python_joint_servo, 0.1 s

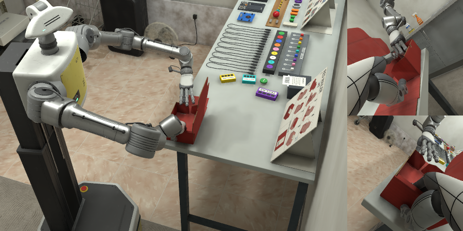R joints 80 32 -113 105 38 -17 43, 513 71 845, 0 1 -100, 13 99 1, 4, tips 20 57 124, 27 78 137, 7 76 135, -12 76 132. L joints 15 58 -21 87 121 -69 -86, 523 357 831, 8 -41 -91, -11 90 -42, 71, tips 25 -76 114, 36 -158 101, 7 -168 107, -26 -162 97. Torso joints 788. Base. Camera 741 -1289 2240, -13 73 -67, 99 13 -4
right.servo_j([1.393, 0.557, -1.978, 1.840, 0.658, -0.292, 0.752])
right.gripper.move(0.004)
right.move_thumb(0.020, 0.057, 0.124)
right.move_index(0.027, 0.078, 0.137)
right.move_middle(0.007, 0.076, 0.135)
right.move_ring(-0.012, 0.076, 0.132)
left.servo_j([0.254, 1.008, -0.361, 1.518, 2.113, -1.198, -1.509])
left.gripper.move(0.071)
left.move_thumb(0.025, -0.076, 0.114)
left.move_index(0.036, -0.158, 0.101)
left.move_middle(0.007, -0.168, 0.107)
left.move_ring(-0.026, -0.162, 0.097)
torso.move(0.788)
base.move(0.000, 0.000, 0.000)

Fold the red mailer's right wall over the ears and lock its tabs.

right.servo_j([1.398, 0.553, -1.982, 1.840, 0.662, -0.300, 0.754])
right.gripper.move(0.000)
right.move_thumb(0.024, 0.073, 0.112)
right.move_index(0.027, 0.075, 0.137)
right.move_middle(0.006, 0.066, 0.132)
right.move_ring(-0.012, 0.072, 0.132)
left.servo_j([0.140, 1.117, -0.334, 1.790, 2.076, -1.000, -1.306])
left.gripper.move(0.070)
left.move_index(0.036, -0.157, 0.101)
